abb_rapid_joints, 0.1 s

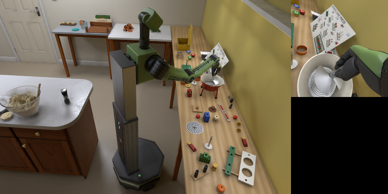R joints 55 -11 53 -70 -9, 737 -25 206, 2 2 -100, 96 27 3, 3, tips 15 37 124, 24 54 126, 6 56 125, -10 44 55. Torso joints 825. Base. Camera -482 -1034 1116, 36 69 -63, 89 -46 2
MoveAbsJ [54.6,-10.7,52.9,-69.8,-8.9], vmax, fine, tool0;
g_MoveTo 3.2;
Set_thumb [15.0,36.9,124.2];
Set_index [24.1,54.1,125.6];
Set_middle [6.2,56.1,124.8];
Set_ring [-10.0,43.5,55.3];
Set_torso [824.6];
Set_base [0.0,0.0,0.0];

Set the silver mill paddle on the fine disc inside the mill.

MoveAbsJ [53.3,-10.5,50.1,-65.4,-8.8], vmax, fine, tool0;
g_MoveTo 0.0;
Set_thumb [16.6,44.9,121.9];
Set_index [22.8,48.7,123.5];
Set_middle [6.0,53.2,123.7];
Set_ring [-10.0,43.6,55.3];
Set_base [0.1,0.0,0.0];
